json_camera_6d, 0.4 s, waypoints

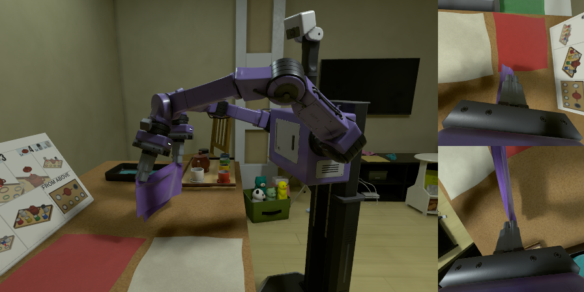R -146 49 862, -3 100 -5, -93 -1 36, 2. L -214 85 681, -29 95 -14, -92 -24 30, 2. Base. Camera 410, -1 -98 -22
{"right": {"position": [-0.146, 0.049, 0.862], "rotation": [-0.361, -0.054, -0.931, -0.932, -0.011, 0.362], "gripper": 0.002}, "left": {"position": [-0.214, 0.085, 0.681], "rotation": [-0.252, -0.214, -0.944, -0.923, -0.239, 0.301], "gripper": 0.002}, "base": [0.000, 0.000, 0.000]}

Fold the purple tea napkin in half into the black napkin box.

{"right": {"position": [-0.177, 0.050, 0.821], "rotation": [-0.550, -0.165, -0.819, -0.829, -0.017, 0.559], "gripper": 0.002}, "left": {"position": [-0.282, 0.081, 0.659], "rotation": [-0.323, -0.337, -0.884, -0.798, -0.405, 0.446], "gripper": 0.002}, "base": [0.000, 0.000, 0.000]}
